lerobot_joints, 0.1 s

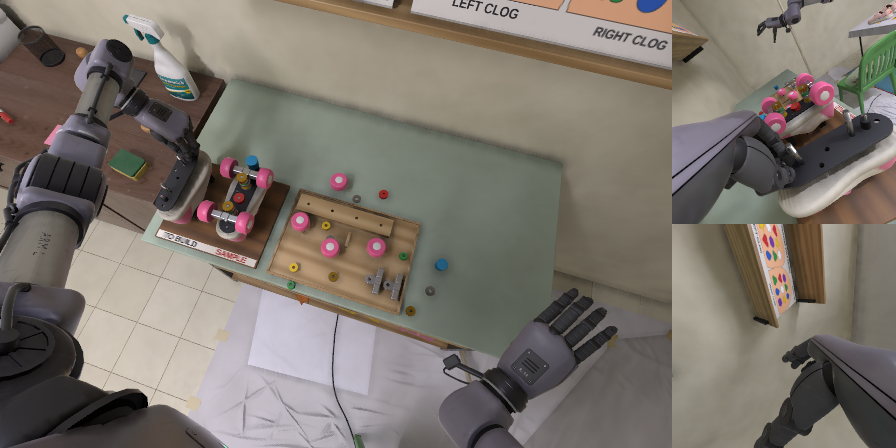R joints -26 0 136 123 21 -151, 444 -255 299, 75 -49 -44, 58 16 80, 96, tips 15 -12 123, 26 105 124, 5 106 125, -16 106 122, -40 102 103. L joints 30 51 43 81 -102 -104, 390 597 163, -5 -10 -99, -28 96 -8, 2, tips 15 -38 124, 21 -56 126, 5 -55 125, -12 -43 56, -28 -40 51. Torso joints 602. Base. Head 33 69. Camera 207 30 869, 30 20 -93, 54 -84 0
{"right_j1.pos": -26.4, "right_j2.pos": 0.3, "right_j3.pos": 136.0, "right_j4.pos": 123.4, "right_j5.pos": 20.9, "right_j6.pos": -151.0, "right_grip.pos": 100, "right_thumb_x.pos": 15.0, "right_thumb_y.pos": -12.0, "right_thumb_z.pos": 123.1, "right_index_x.pos": 25.9, "right_index_y.pos": 105.4, "right_index_z.pos": 124.4, "right_middle_x.pos": 5.0, "right_middle_y.pos": 106.2, "right_middle_z.pos": 125.3, "right_ring_x.pos": -16.1, "right_ring_y.pos": 106.2, "right_ring_z.pos": 121.7, "right_little_x.pos": -39.7, "right_little_y.pos": 102.0, "right_little_z.pos": 103.2, "left_j1.pos": 29.7, "left_j2.pos": 50.7, "left_j3.pos": 42.7, "left_j4.pos": 80.9, "left_j5.pos": -102.4, "left_j6.pos": -104.1, "left_grip.pos": 2, "left_thumb_x.pos": 15.0, "left_thumb_y.pos": -38.3, "left_thumb_z.pos": 123.9, "left_index_x.pos": 21.2, "left_index_y.pos": -55.6, "left_index_z.pos": 125.7, "left_middle_x.pos": 5.0, "left_middle_y.pos": -55.4, "left_middle_z.pos": 125.1, "left_ring_x.pos": -11.8, "left_ring_y.pos": -42.9, "left_ring_z.pos": 55.5, "left_little_x.pos": -27.8, "left_little_y.pos": -40.2, "left_little_z.pos": 50.7, "t1.pos": 601.6, "forward.pos": 0.0, "left.pos": 0.0, "turn_left.pos": 0.0, "pan.pos": 32.9, "tilt.pos": 68.8}

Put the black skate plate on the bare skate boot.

{"right_j1.pos": -26.5, "right_j2.pos": 0.1, "right_j3.pos": 136.0, "right_j4.pos": 123.3, "right_j5.pos": 20.7, "right_j6.pos": -151.1, "right_grip.pos": 100, "right_thumb_x.pos": 15.0, "right_thumb_y.pos": -11.9, "right_thumb_z.pos": 123.1, "right_index_x.pos": 25.9, "right_index_y.pos": 105.4, "right_index_z.pos": 124.4, "right_middle_x.pos": 5.0, "right_middle_y.pos": 106.2, "right_middle_z.pos": 125.3, "right_ring_x.pos": -16.1, "right_ring_y.pos": 106.2, "right_ring_z.pos": 121.8, "right_little_x.pos": -39.7, "right_little_y.pos": 102.0, "right_little_z.pos": 103.2, "left_j1.pos": 29.3, "left_j2.pos": 50.5, "left_j3.pos": 43.6, "left_j4.pos": 81.3, "left_j5.pos": -102.5, "left_j6.pos": -103.1, "left_grip.pos": 0, "left_thumb_x.pos": 18.5, "left_thumb_y.pos": -62.3, "left_thumb_z.pos": 113.8, "left_index_x.pos": 20.2, "left_index_y.pos": -40.9, "left_index_z.pos": 119.7, "left_middle_x.pos": 5.0, "left_middle_y.pos": -43.3, "left_middle_z.pos": 118.9, "left_ring_x.pos": -11.6, "left_ring_y.pos": -42.5, "left_ring_z.pos": 55.9, "left_little_x.pos": -27.5, "left_little_y.pos": -39.9, "left_little_z.pos": 51.2, "t1.pos": 601.6, "forward.pos": -0.1, "left.pos": 2.2, "turn_left.pos": 0.0, "pan.pos": 32.8, "tilt.pos": 68.8}
